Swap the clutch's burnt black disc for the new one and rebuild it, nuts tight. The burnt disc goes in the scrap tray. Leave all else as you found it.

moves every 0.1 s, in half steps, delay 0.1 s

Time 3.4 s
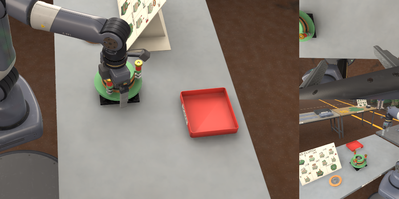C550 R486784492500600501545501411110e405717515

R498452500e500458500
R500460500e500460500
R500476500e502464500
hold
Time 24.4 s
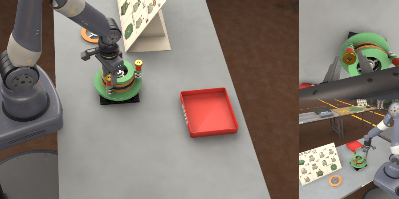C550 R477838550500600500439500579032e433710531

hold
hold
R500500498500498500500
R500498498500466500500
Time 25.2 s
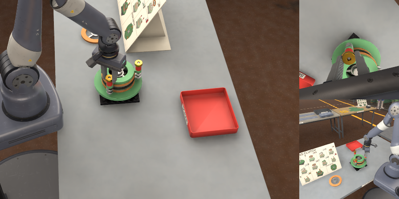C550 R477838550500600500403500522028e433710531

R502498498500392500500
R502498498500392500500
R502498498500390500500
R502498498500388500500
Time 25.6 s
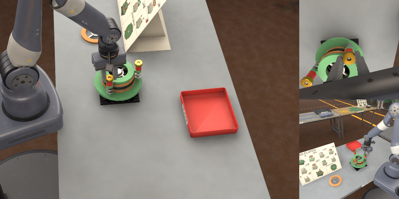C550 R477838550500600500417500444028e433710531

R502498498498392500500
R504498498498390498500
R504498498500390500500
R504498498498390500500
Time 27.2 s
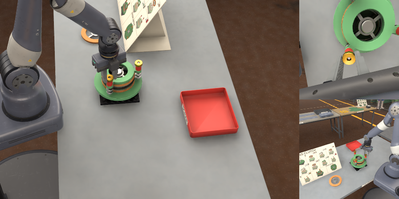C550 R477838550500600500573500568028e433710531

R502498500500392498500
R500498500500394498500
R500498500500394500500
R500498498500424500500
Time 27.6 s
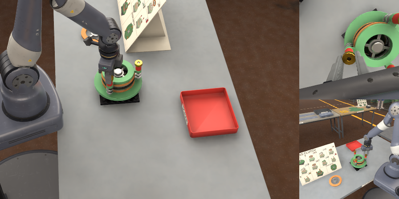C550 R477838550500600500500500600028e433710531

R500498498500470498500
hold
hold
R500498498500500500510
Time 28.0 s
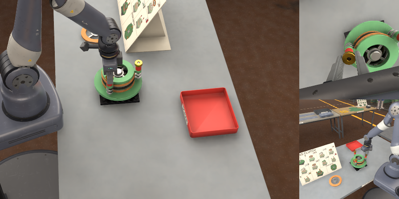C550 R477837550500600500487500599028e432710531

hold
hold
hold
R500500500500514500500
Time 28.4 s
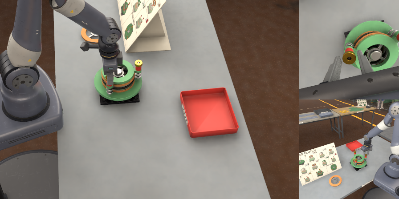C550 R477837550500600500487500599038e432710531

R500500500500554500500
R500500498500590500500
R500500498500606500500
R500500498500608500500
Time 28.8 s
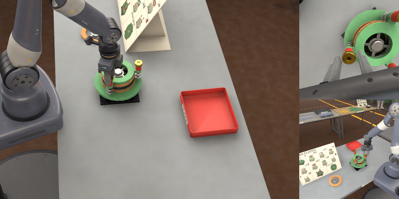C550 R477837550500600500553500585038e432710531

R500500500500608500500
R498500500502608500500
R498498500502610500500
R500498498500608500500
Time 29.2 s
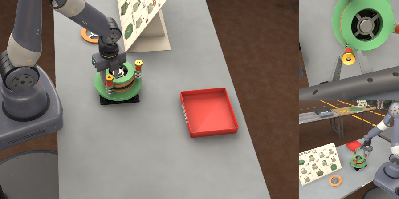C550 R477837550500600500596500529038e432710531

R500500498500606500500
R500500500500606500500
R500500500500608500500
R500500498502608500500
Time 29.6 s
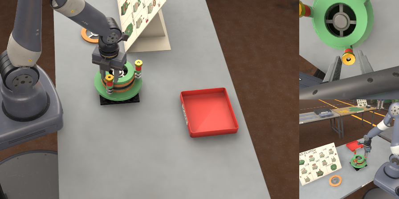C550 R477837550500600500587500450038e432710531

R500500498502608500500
R500498498500610500500
R500498500500608500500
R500500500502608500500
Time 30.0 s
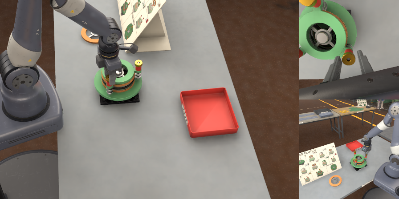C550 R477837550500600500523500403038e432710531

R500500500502610500500
R498500498500610500500
R498500498500606500500
R500498500500608500500
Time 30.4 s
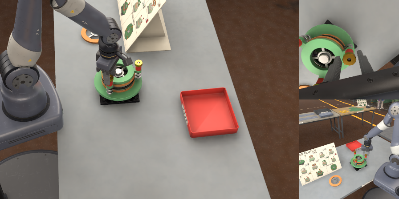C550 R477838550500600500444500417038e432710531

R500498500500608500500
R500500500500610498500
R500500498502606498500
R500500498502606500500
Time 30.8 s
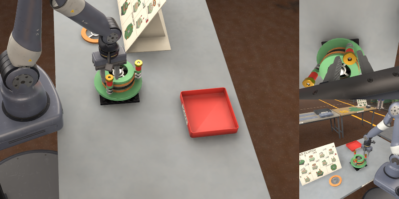C550 R477837550500600500401500485038e432710531

R500500498502608500500
R500500500500610500500
R500498500500608500500
R500498500500594500500
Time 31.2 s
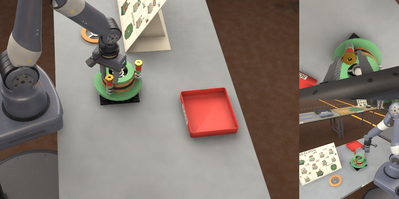C550 R477837550500600500422500563038e432710531

R500500498500554500500
hold
hold
R498498500500498500462
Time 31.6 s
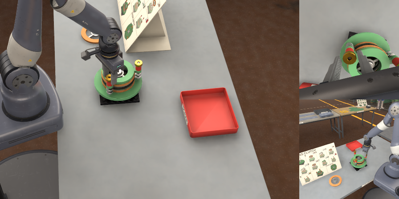C550 R477837550500600500439500579038e433710531

hold
hold
hold
R500500498500488500500
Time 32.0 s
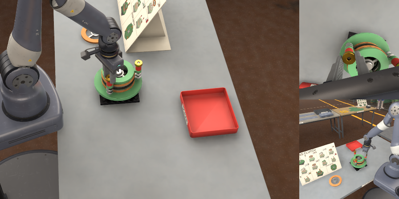C550 R477837550500600500439500579029e432710531

R500500498500446500500
R500500498500408500500
R500500498500394500500
R502500498500392500500
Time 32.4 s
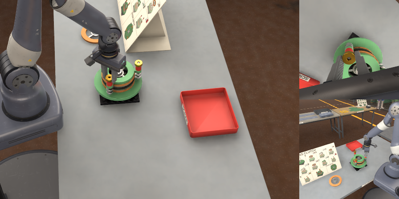C550 R477837550500600500405500533028e432710531

R502500496500390500500
R502500496500392500500
R502500496498390500500
R502500498498390500500
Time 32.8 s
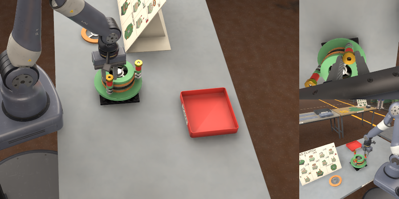C550 R477837550500600500412500453028e432710531

R502500498498392500500
R504500498498392500500
R504500498498390500500
R504500498500392500500
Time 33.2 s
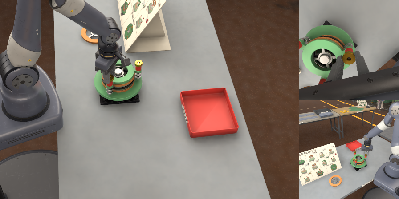C550 R477837550500600500474500403028e432710531

R504500498500390498500
R504500498498392498500
R504500498498392498500
R504500500498392498500
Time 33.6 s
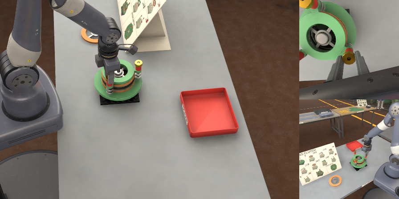C550 R477837550500600500553501415028e432710531

R504500500498390498500
R504500500498392498500
R504500500500390498500
R502500500500392498500
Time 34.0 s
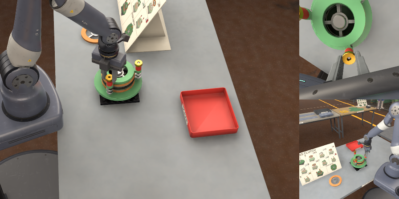C550 R477837550499600500598501481028e432710531

R502500500498390498500
R502500500500390498500
R502500500500392500500
R502500500500392500500
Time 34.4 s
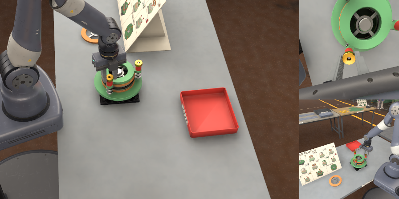C550 R477837550499600500580500560028e432710531

R502500500500392498500
R500500500500394498500
R500500500500392500500
R500500498500406500500
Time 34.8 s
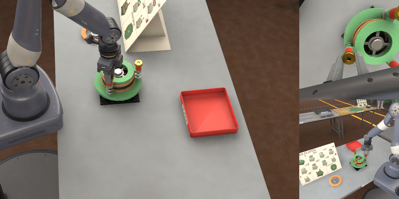C550 R477837550500600500511500599028e432710531

R500500498500444500500
hold
hold
R500500498500500500510
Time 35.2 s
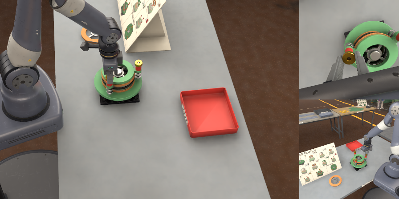C550 R477837550500600500486499599028e432710531

hold
hold
hold
R500498500500502500500
R500498500500534500500
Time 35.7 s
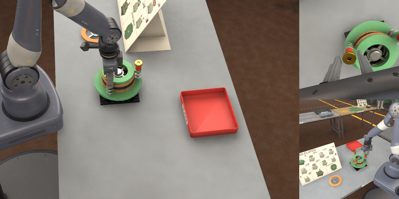C550 R477837550500600500486500599038e432710531

R500500498500576500500
R500500498500602500500
R500500500500608500500
R500500500500608500500
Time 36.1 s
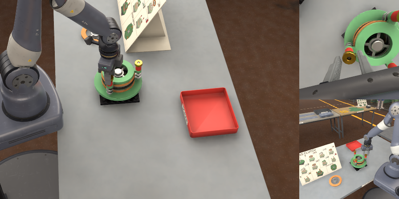C550 R477837550500600500544500590038e432710531

R500500498500608500500
R500498498500606500500
R498498500500606500500
R498500500500608498500
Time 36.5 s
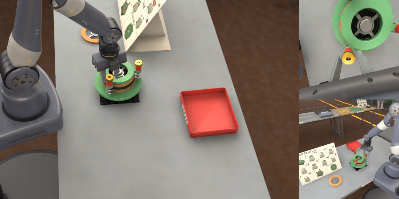C550 R477837550500600500596500529038e432710531

R500500498502606498500
R500500498502606500500
R500500500502608500500
R500500500500608500500
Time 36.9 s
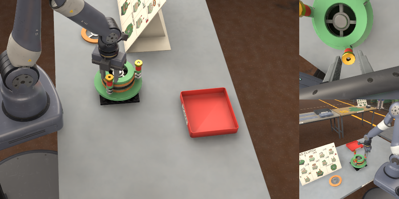C550 R477837550500600500586500450038e432710531

R500498498500606500500
R500498498502610500500
R500500500502608500500
R500500500502610500500
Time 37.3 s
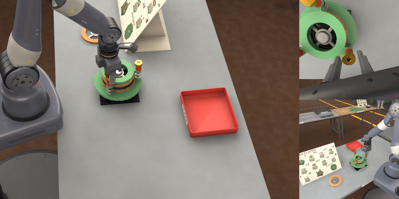C550 R477837550500600500522500402038e432710531

R500500500500608500500
R500500498500608500500
R500500498502608500500
R500498498502608500500
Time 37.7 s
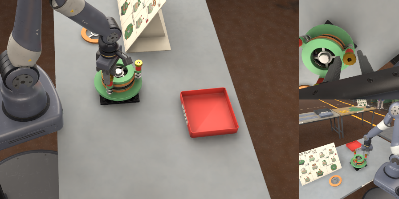C550 R477837550500600500444500417038e432710531

R498498500500608500500
R500500500500608500500
R500500500502610500500
R500500498502606500500
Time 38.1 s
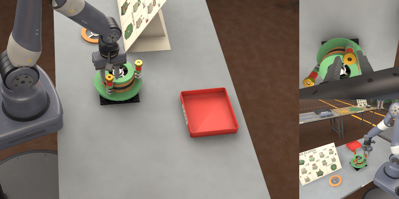C550 R477837550500600500401500486038e432710531

R498500498500606500500
R500500500500610500500
R500498500500608500500
R500498498500574500500
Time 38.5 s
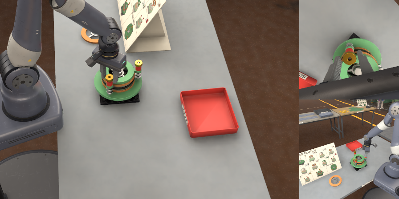C550 R477837550500600500422500563038e432710531

R500500498500530498500
hold
R500500500500500500462
hold
